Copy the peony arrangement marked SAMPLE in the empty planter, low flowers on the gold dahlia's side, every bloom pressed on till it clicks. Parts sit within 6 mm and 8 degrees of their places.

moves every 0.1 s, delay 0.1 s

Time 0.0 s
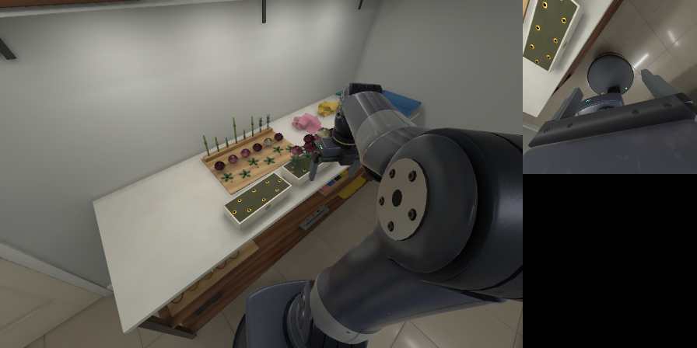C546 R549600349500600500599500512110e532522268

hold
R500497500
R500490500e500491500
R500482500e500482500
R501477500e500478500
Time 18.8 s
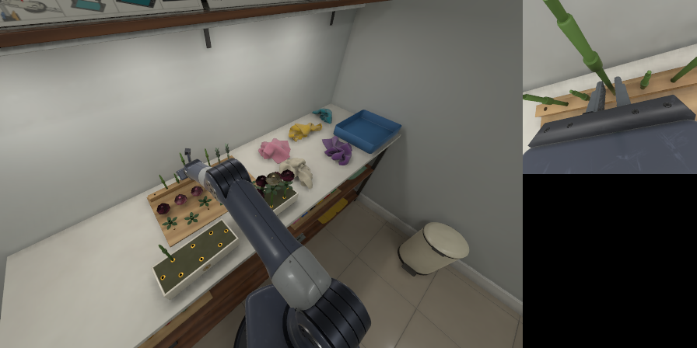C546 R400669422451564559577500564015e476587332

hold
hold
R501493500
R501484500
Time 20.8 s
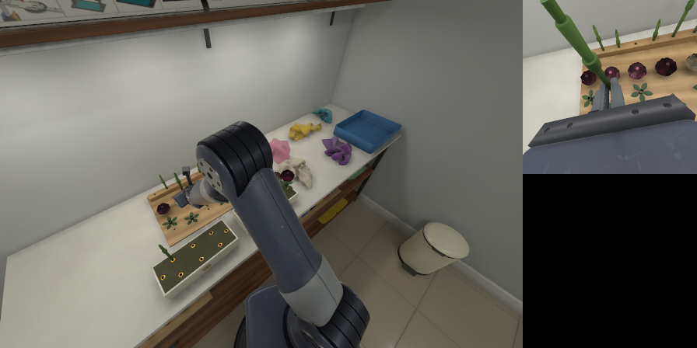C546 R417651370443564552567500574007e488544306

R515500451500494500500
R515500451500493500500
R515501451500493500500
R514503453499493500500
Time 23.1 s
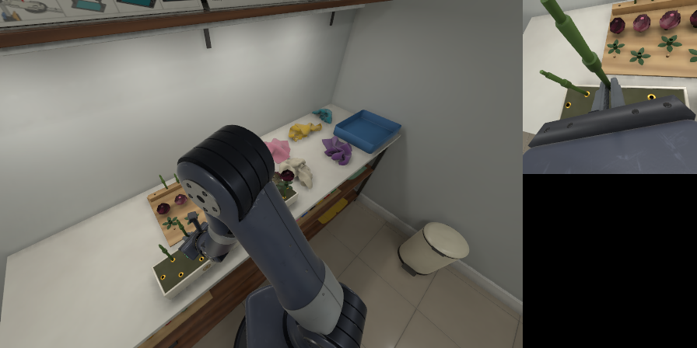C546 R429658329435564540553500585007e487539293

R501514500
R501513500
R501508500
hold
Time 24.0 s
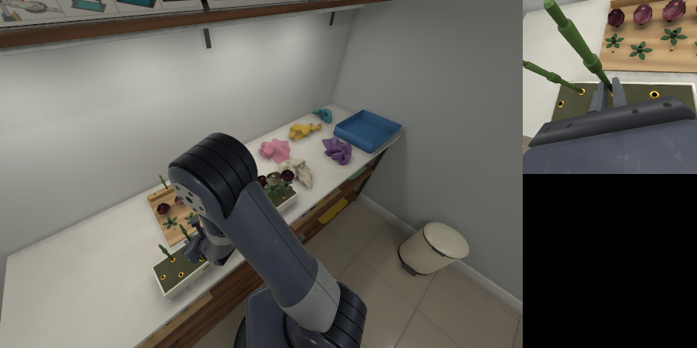C546 R429665329435564540553500585017e481544297

hold
hold
R502499499
R510493494
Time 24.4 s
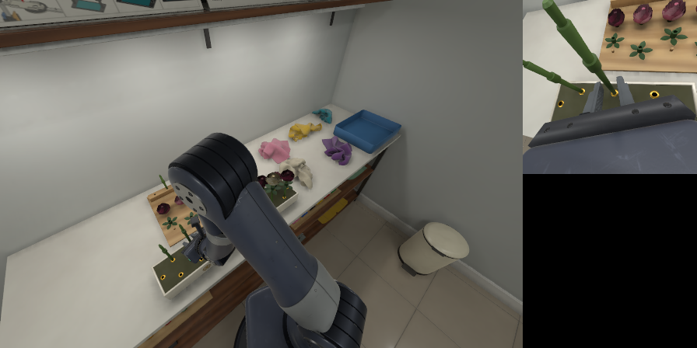C546 R429665329435564540553500585027e481544297

R518486490
R523483492500501501500
R525484500500503500500
R526487519500507500500
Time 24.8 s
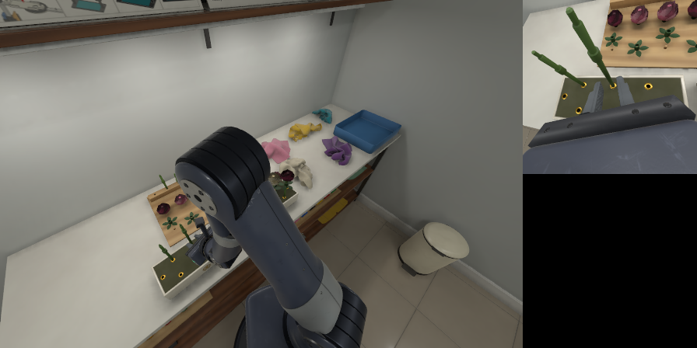C546 R436660326435564541553500585027e487539294

R526489536500511500500
R522490546500513500500
R515489549500512500500
R504489551500510500500
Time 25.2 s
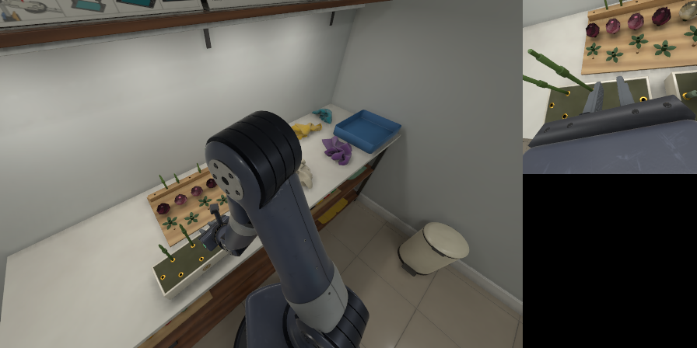C546 R446655339442564549565500576027e496535297

R496491553501509500500
R492496552501507500500
R491500552500506500500
R490503552500506500500
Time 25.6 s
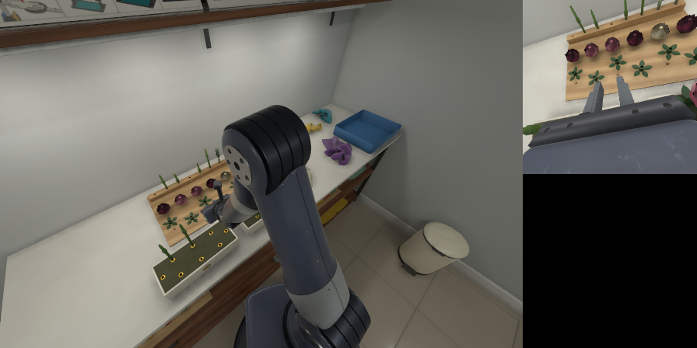C546 R445652362448564557574500567027e499537303

R490505551500506500500
R491507550500505500500
R491507550501504500500
R490508551501504500500
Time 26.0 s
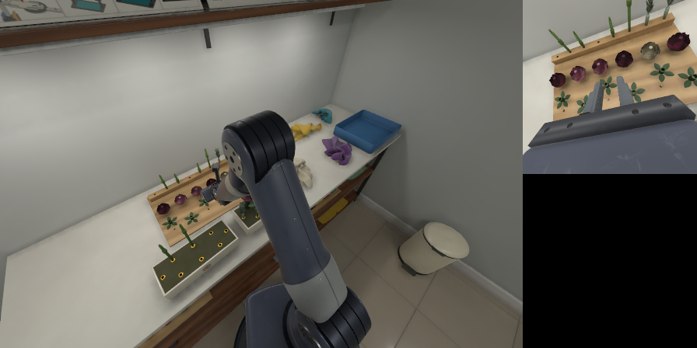C546 R441654382453565560579500561027e496544313

R490508551501504500500
R490507550501504501500
R490507551501504501500
R491508550500503500500
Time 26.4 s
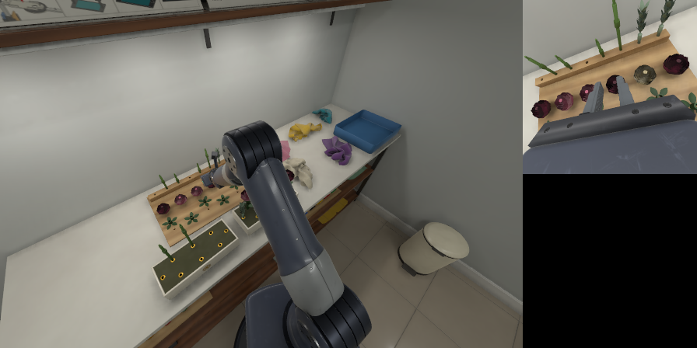C546 R436658407457564564583500556027e492556324

R491508546500502500500
R493506537500502500500
R495503526
R498501513
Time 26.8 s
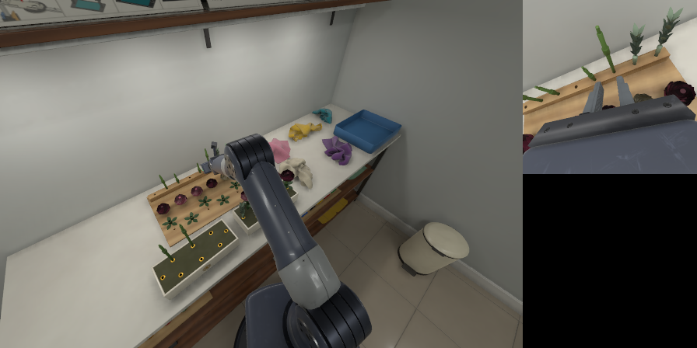C546 R431662427460565565585500553027e490569333

hold
hold
hold
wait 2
R501498499
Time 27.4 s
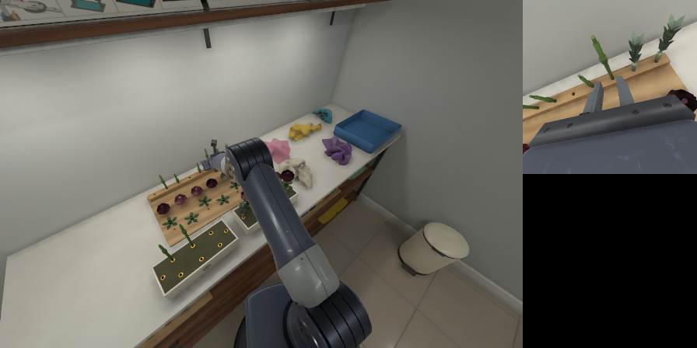C546 R431662430460564565585500553027e490572335

hold
hold
R500499499
hold
hold
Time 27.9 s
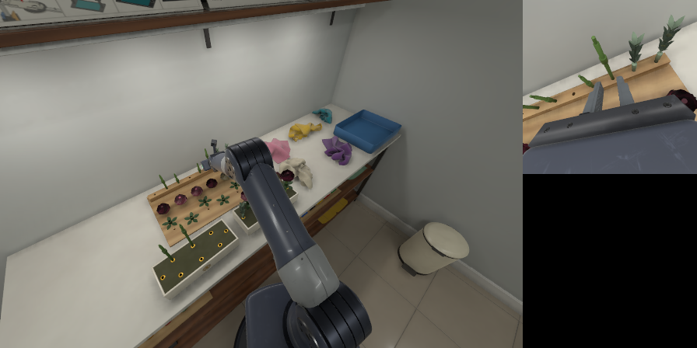C546 R431662430460564565585500553027e490572335

R496505508500501500500
R490510517
R489512518
R492509515
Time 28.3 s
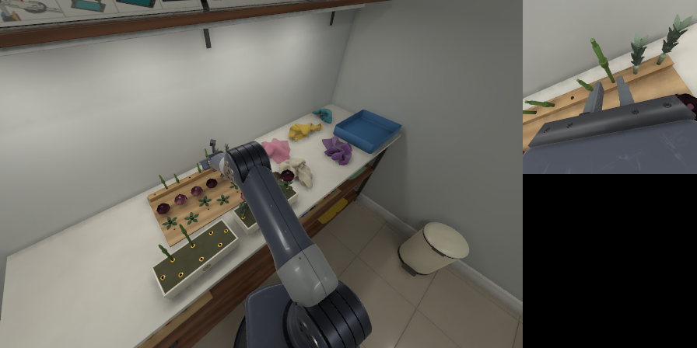C546 R429664433460564565585500552027e488578337

R493507513
R494506511
R496504506
hold
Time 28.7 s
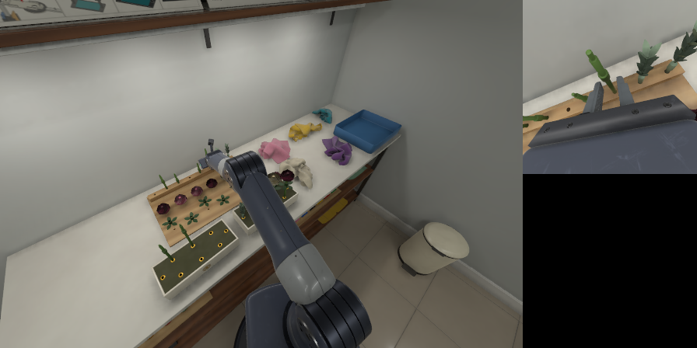C546 R424669440460565565585500552027e487587340

hold
R501498500
hold
R501499499500500500473
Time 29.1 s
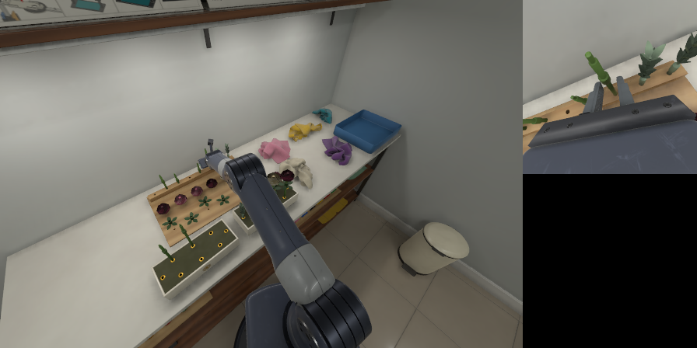C546 R424669441460564565585500552027e486589340

hold
R501498499
hold
hold
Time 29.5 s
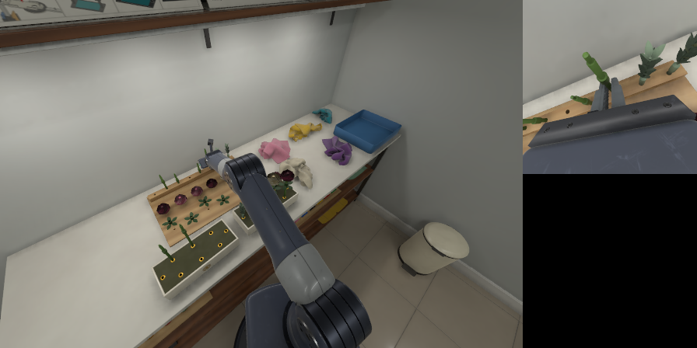C546 R424669441460565565585500552008e486589340

hold
R501493499
R501484499
R501476499
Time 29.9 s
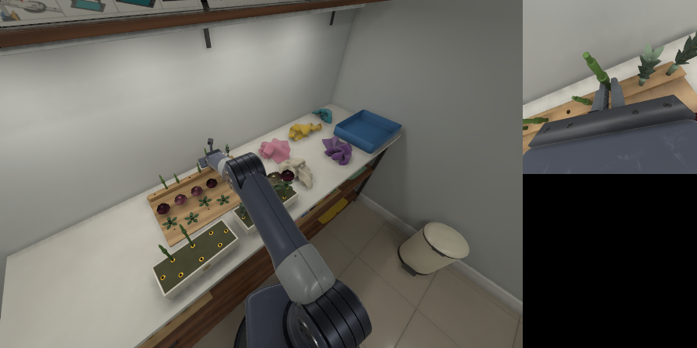C546 R424667441460564565585500552008e487588340

R501475499
R502477494
R504480485500499500500
R507482473500498500500
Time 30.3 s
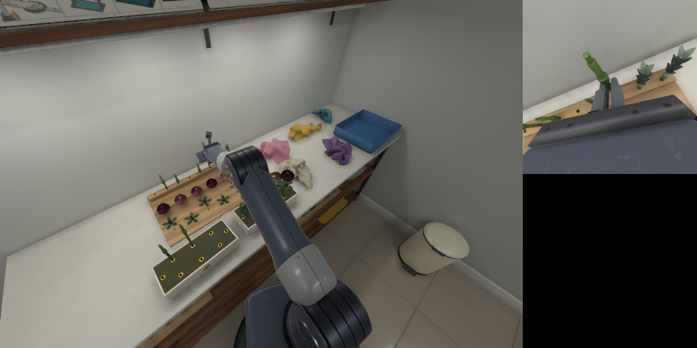C546 R424657439460564565585500552008e488581338

R509484461500498500500
R510488452500498500500
R511491448500497500500
R511494449500497500500
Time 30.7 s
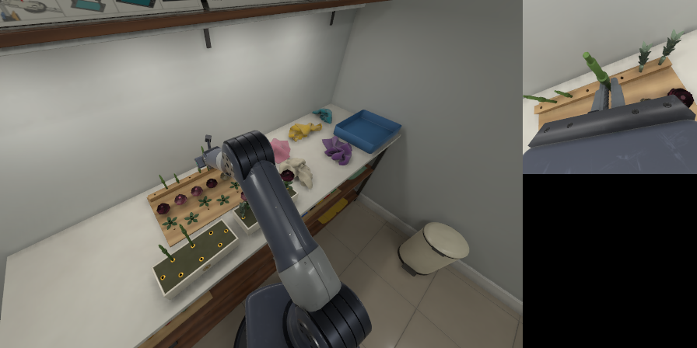C546 R428651422458564564584500555008e490564329

R511497448500496501500
R511499448500497500500
R511499447499496500500
R511500447499496499500
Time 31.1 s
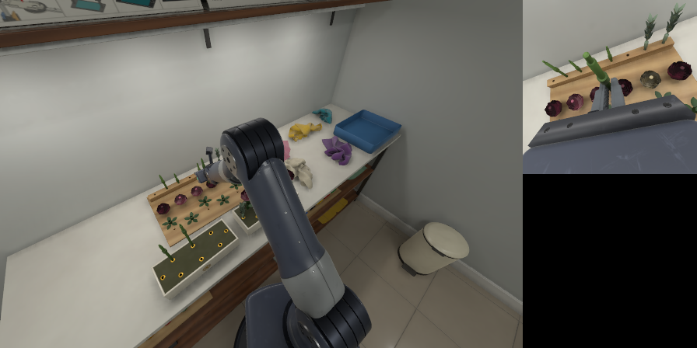C546 R433650400454564562581500559008e493551319

R511500448500496499500
R510500448500495500500
R510500448499495500500
R511500447499494500500
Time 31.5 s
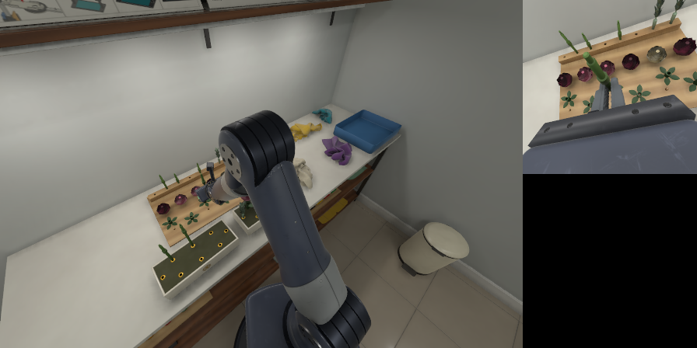C546 R437651380451564559577500564008e496542309

R511500447500494500500
R510501449500494501500
R510503450500494501500
R509504456500494500500
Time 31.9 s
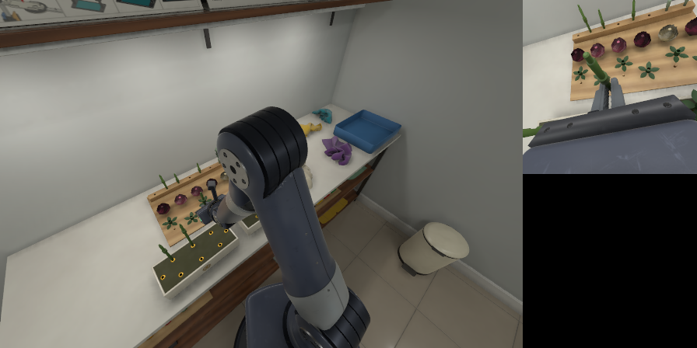C546 R441651357446564555571500570008e498536300

R507505467500495500500
R504505480499496500500
R502503492
hold
